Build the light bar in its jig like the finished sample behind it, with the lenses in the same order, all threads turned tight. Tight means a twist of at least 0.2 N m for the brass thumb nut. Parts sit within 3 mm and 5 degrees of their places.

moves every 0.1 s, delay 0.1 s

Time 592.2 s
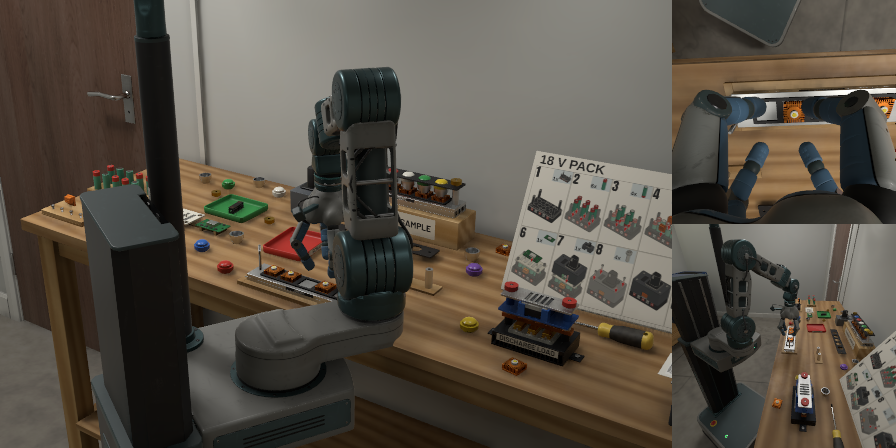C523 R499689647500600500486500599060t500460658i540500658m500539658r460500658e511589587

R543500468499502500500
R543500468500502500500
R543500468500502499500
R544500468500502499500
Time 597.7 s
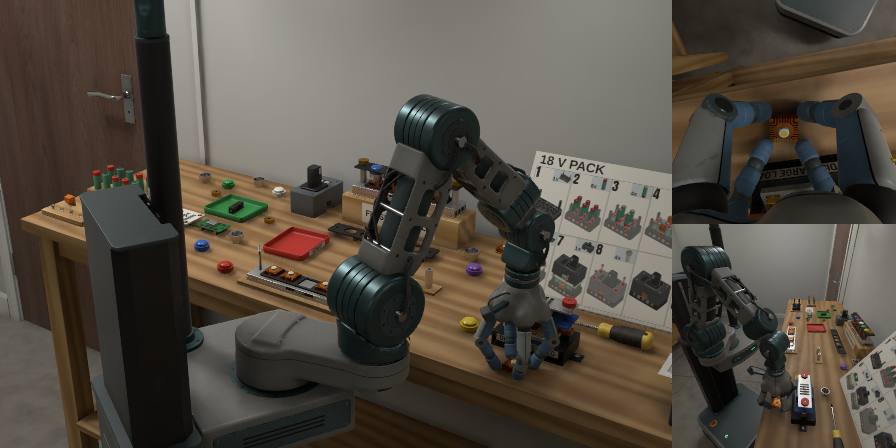C523 R579709588500600500499500600044t500469657i532500657m500532657r469500657e536594559

Rt500501500i500500501m500500501r501500500
Rt500503498i495500498m500495498r505500498
Rr506500498
hold
Rt500503499r505500498
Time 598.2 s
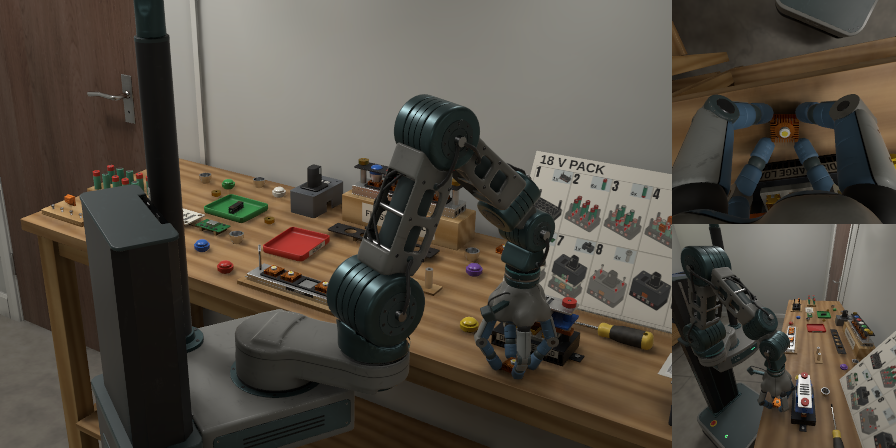C523 R579709588500600500499500600042t500470657i531500657m500531657r470500657e536594559

hold
hold
R499492500
R499484501
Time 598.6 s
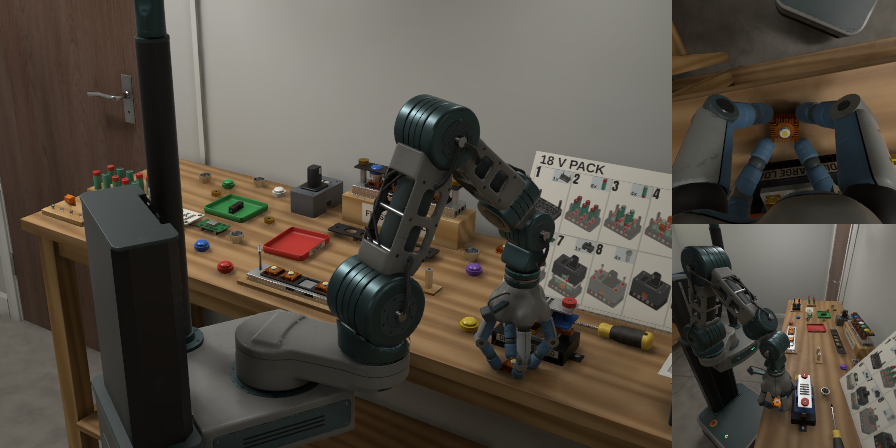C523 R579709588500600500499500600042t500470657i531500657m500531657r470500657e536594559

R498473502500499500500
R495465504
R488458509500498500500
R481456514
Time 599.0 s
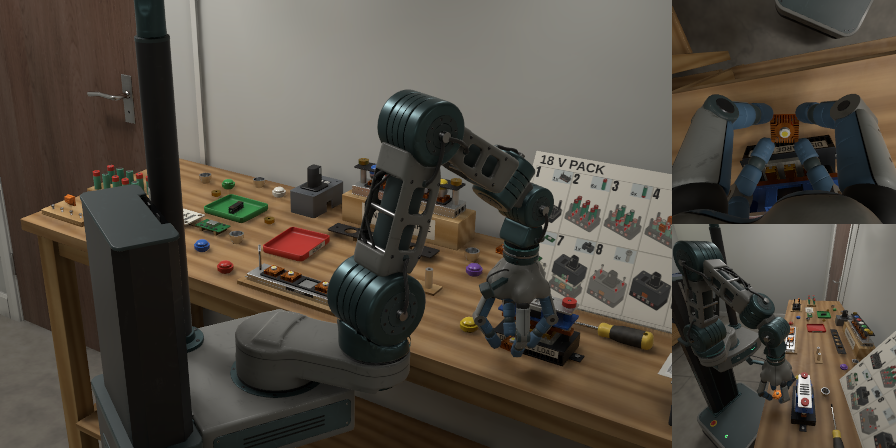C523 R577697589500600500498500600042t500470657i531500657m500531657r470500657e530591555

R472461521500498501500
R465468527500497501500
R460478531
R458486533499498501500
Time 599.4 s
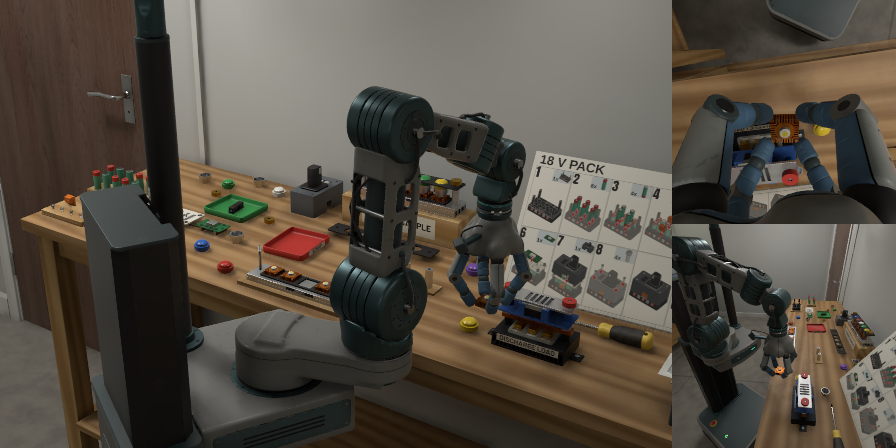C523 R565681599501600501495500600042t500470657i531500657m500531657r470500657e519588551

R457492534499498501500
R456496535500498501500
R455499534500497501500
R455500534
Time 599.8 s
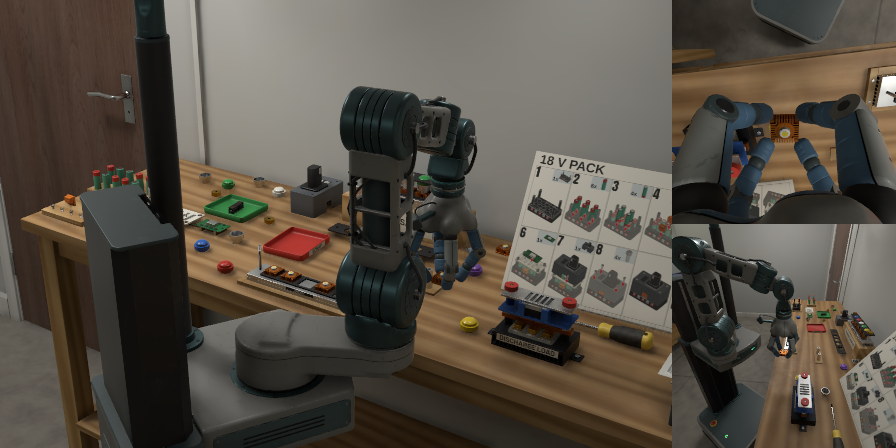C523 R546678613501600500492500600042t500470657i531500657m500531657r470500657e516588552

R456500534500498500500
R456500534501498500500
R456500534501497501500
R456501534
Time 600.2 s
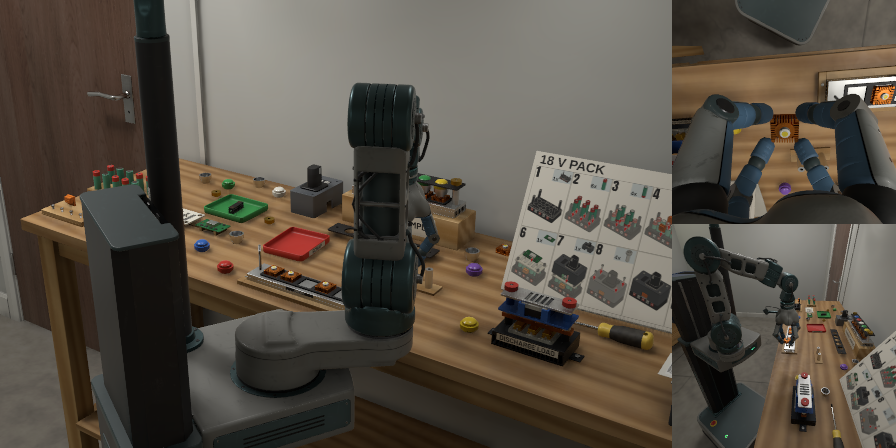C523 R527678628501600500489500599042t500470657i531500657m500531657r470500657e517588559

R456501534500498501500
R457504533500498501500
R465519527501497500500
R475535519
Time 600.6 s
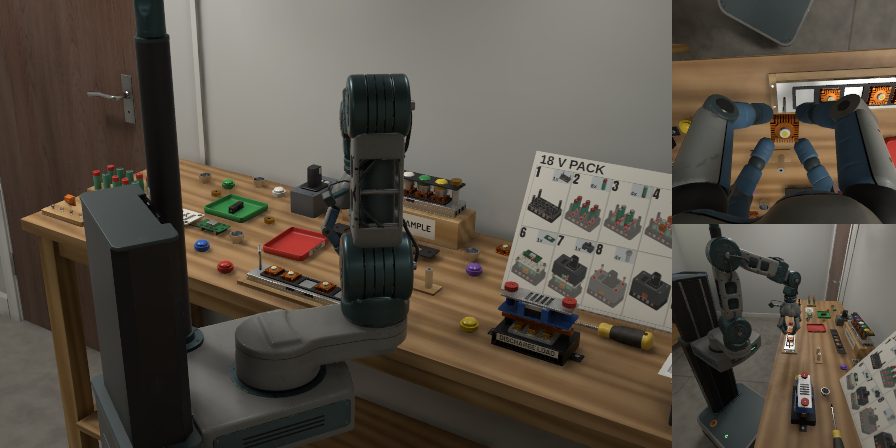C523 R509679642500600499486501599042t500470657i531500657m500531657r470500657e516588574

R486540510500498501500
R494537504500498501500
R499529501
R501519500
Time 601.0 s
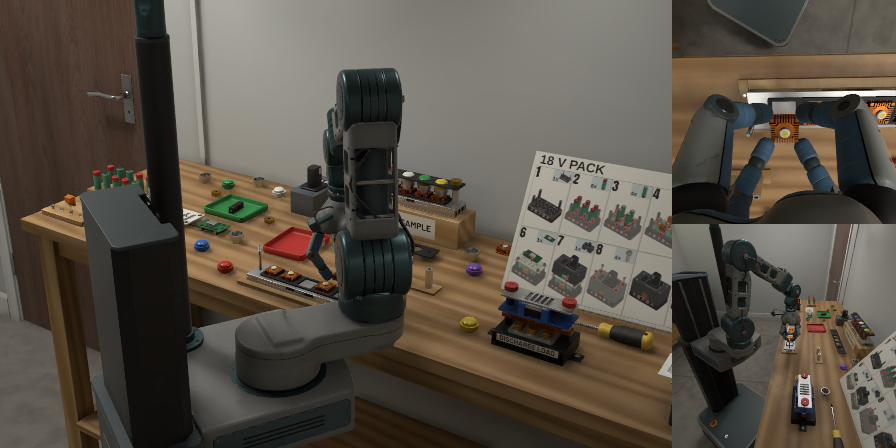C523 R503697646500600499483501598042t500470657i531500657m500531657r470500657e512590589

R501509499
R501503499
hold
hold
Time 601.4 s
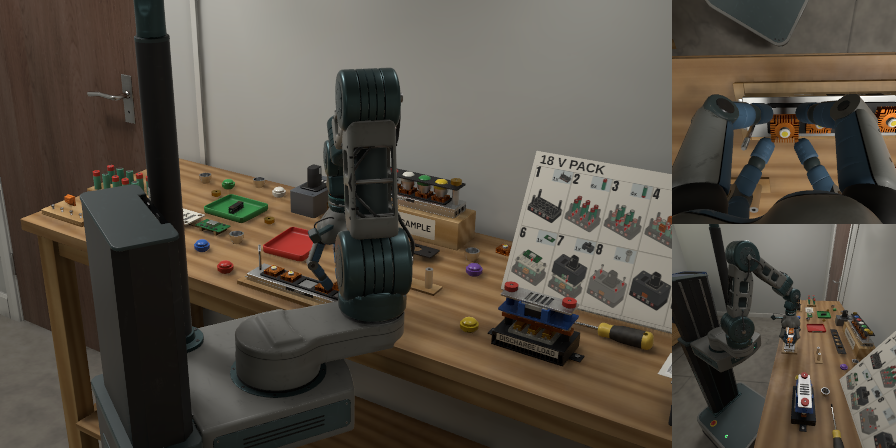C523 R503699646500600500483500598042t500470657i531500657m500531657r470500657e512590590

R500504500
R500508499
R500508499
R500505500
hold
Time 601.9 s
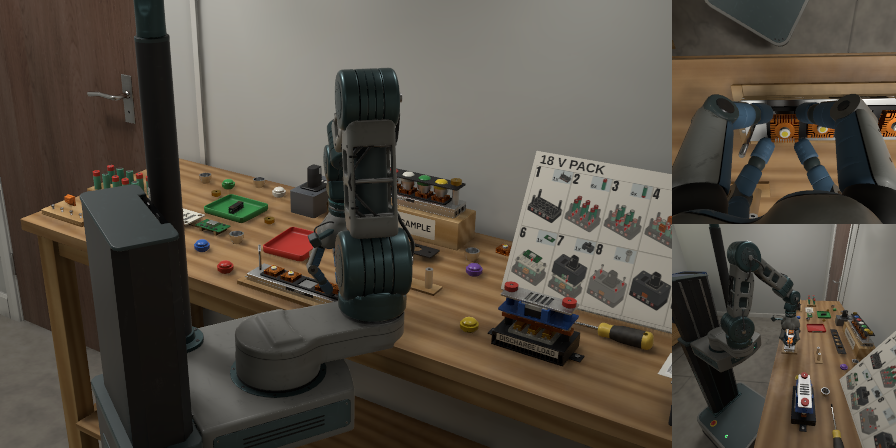C523 R503702646500600500483500598042t500470657i531500657m500531657r470500657e512590591

hold
hold
R501500499500499500500
hold
R500500499
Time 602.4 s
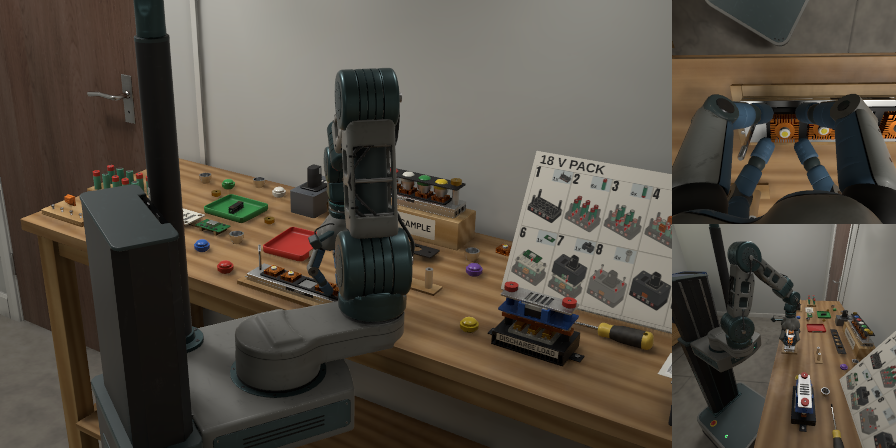C523 R503702646500600500482500598042t500470657i531500657m500531657r470500657e512590592

hold
R500501500
hold
R500501500t500501500i498500499m500497499r502500499
Rt500501500i501500500m500501500r500500501
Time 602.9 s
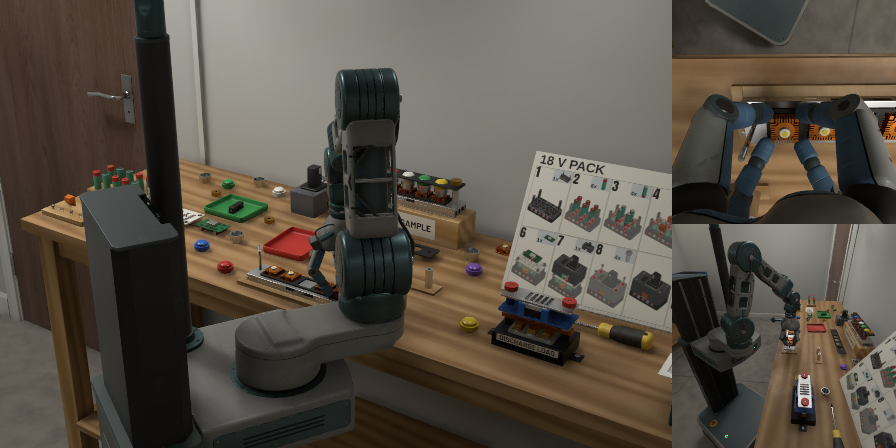C523 R503702646500600500482500598042t500470657i531500657m500531657r470500657e512590592

Rt500498500i502500500m500503500r498500500
Rt500497500i503500500m500504500r497500500
hold
hold
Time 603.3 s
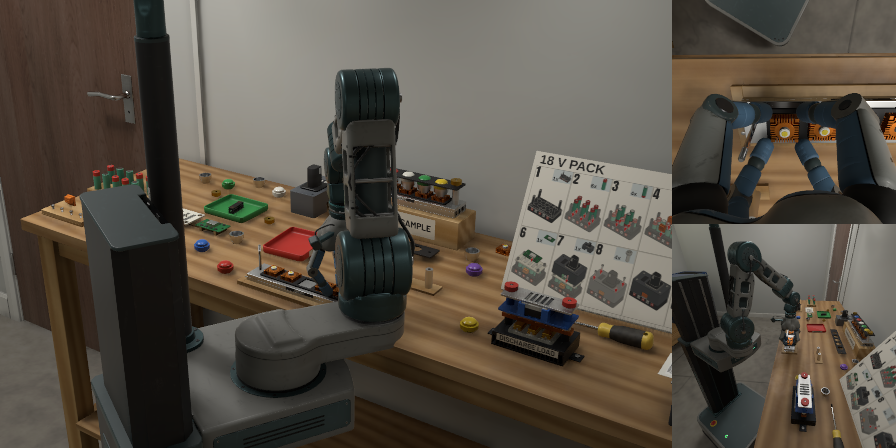C523 R503703646500600500482500598045t500468657i532500657m500533657r468500658e512590592

Ri502500501
hold
Ri502500501
hold
Ri503500501
Rm500500501
hold
R500496500i504500500
R500489500
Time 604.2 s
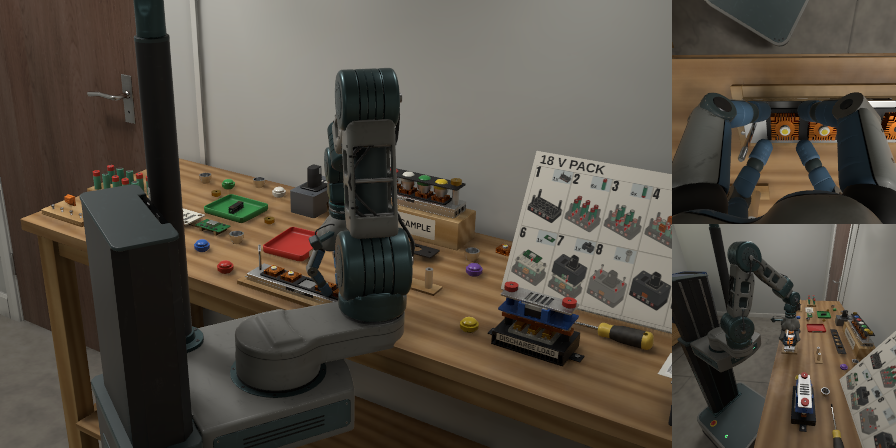C523 R503702646500600500482500598049t500467657i535500657m500534657r467500657e512590592

R499484507t500504500i496500500m500495500r505500500
R497482520i489500500
R499484535t500504500m500494500
R504488546t500505500i495500500m500495500r505500500e498510531
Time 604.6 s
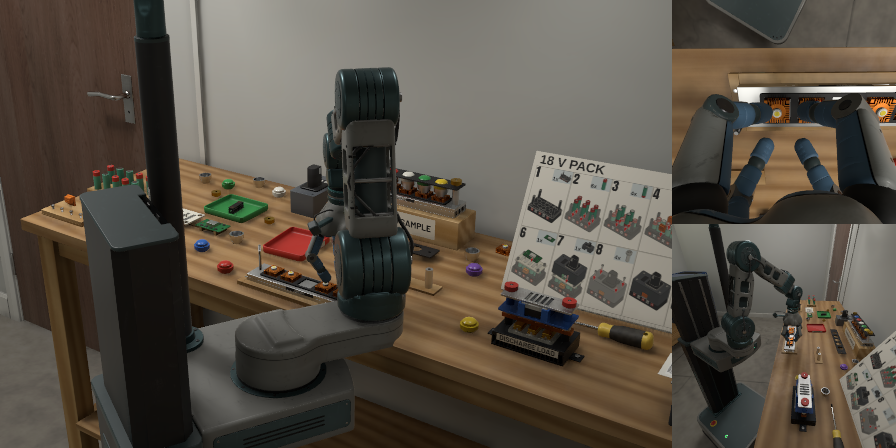C523 R503695654500600500482500598041t500470657i529500657m500530658r471500657e511590594

R515492547t500501500m500498500r501500500
R530496541t500503499i496500498m500494498r506500498
R543498529t500499500i499500500m500499500r501500500
R551500515t500503499i495500498m500495498r505500498
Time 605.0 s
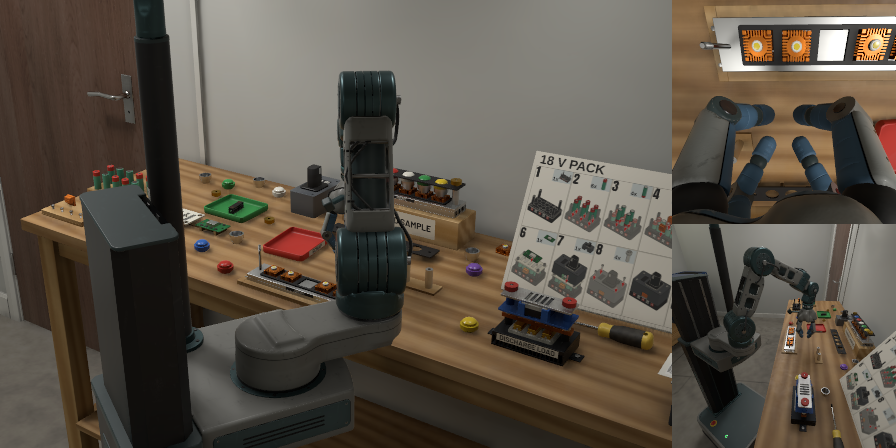C523 R511693670500600499482501598034t500473657i526500657m500526657r474500657e512594605

R551500505i496500499m500496499
R545500500
R534500499
R524500498t500501500r501500500
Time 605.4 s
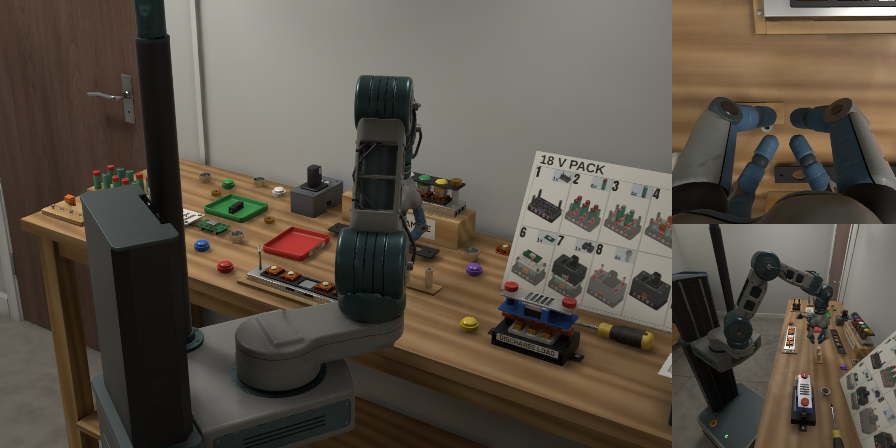C523 R532693672500600499482501598028t500475656i522500656m500522656r478500655e520597608

R514499499t500499501i501500501m500501501r498500501
R505500499t500501500i499500500m500498500r501500500
Ri498500500
Rt500499500i503500501m500503501r497500501
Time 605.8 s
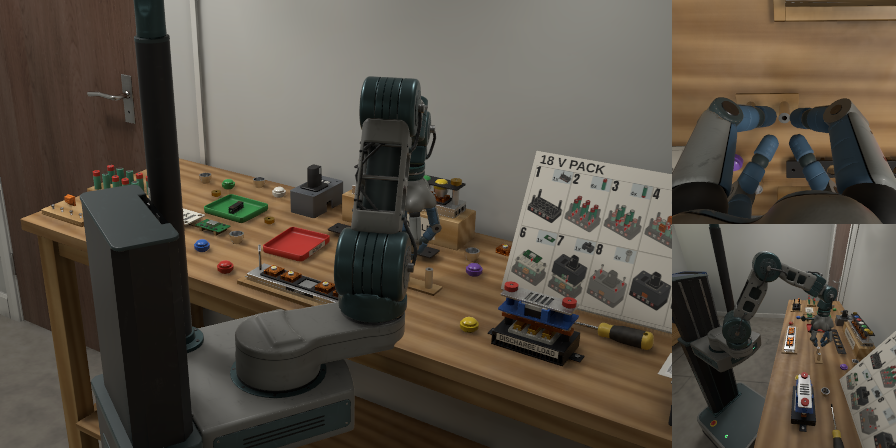C523 R537693672500600500482500598026t500476656i522500656m500521656r478500656e522598608

Rt500499501r497500502
R500502500500499500500
R500507500i502500501r498500501
R500513500t500501500i499500500m500498500r502500500
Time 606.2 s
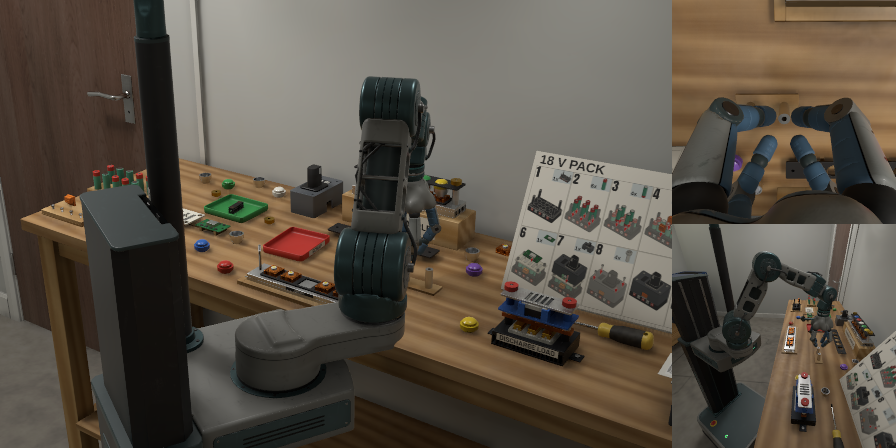C523 R537694672500600500481500598031t500475657i525500657m500525657r475500657e523598608

R500517501t500504499i493500498m500493498r507500498
R500518500t500501499i498500499m500498499r502500499
R500518500t500504499i494500498m500495498r506500498
R500515500t500501500i501500500m500500501r501500500
